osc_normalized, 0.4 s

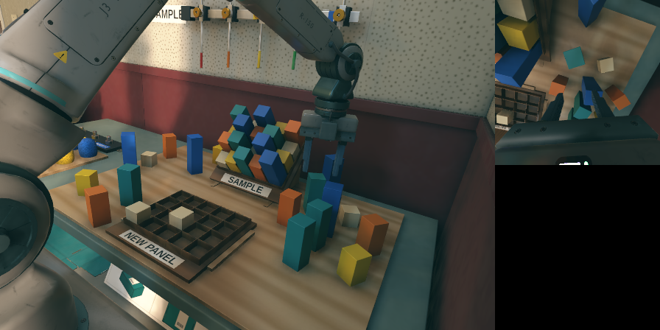R 622 -128 159, 0 0 -100, 36 -93 0, 54. Base. Camera 10 -317 408, 79 49 -38, 55 -83 7

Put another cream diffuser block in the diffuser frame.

[0.352, -0.366, -0.122, -0.009, 0.005, 0.159, 0.02, 0.000, 0.000, 0.000]
